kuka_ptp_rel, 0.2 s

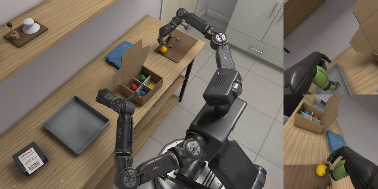R joints 111 50 -112 46 139 -79 -67, 580 -391 901, 2 4 -100, 50 87 4, 23, tips 15 28 124, 24 66 125, 7 66 126, -10 41 66, -21 39 60. L joints 109 67 -84 117 63 -65 51, 528 254 999, 41 -4 -91, -90 11 -42, 49, tips 15 -3 124, 15 -90 125, 6 -43 74, -10 -40 66, -22 -39 60. Torso joints 232. Base. Camera -9 693 2015, 33 -47 -82, -80 -61 3

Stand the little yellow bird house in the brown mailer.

R: PTP_REL {A1 -0.22, A2 -0.02, A3 0.07, A4 -0.19, A5 0.01, A6 0.00, A7 -0.19}
R: GRIP(23.3)
